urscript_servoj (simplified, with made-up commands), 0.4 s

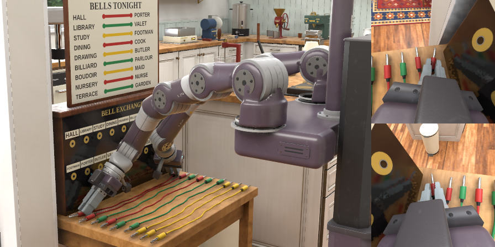R joints -13 98 -3 49 116 -51 -47, 601 -229 18, 24 -67 -71, -94 -33 0, 13. L joints -13 97 3 41 119 -54 -52, 601 227 19, 21 68 -70, 95 -31 -2, 13. Torso joints 825. Base. Camera -532 1380 646, 55 -81 -22, -83 -56 1
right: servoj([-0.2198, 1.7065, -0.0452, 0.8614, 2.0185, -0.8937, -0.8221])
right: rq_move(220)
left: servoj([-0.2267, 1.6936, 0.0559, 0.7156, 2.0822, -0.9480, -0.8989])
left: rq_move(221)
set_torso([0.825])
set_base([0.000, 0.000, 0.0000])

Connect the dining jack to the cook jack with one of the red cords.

right: servoj([-0.2596, 1.3860, 0.1134, 1.2226, 1.7385, -0.7713, -0.5602])
right: rq_move(255)
left: servoj([-0.2637, 1.2997, 0.2702, 1.0910, 1.8444, -0.8059, -0.6805])
left: rq_move(254)
set_base([0.000, 0.000, -0.0001])
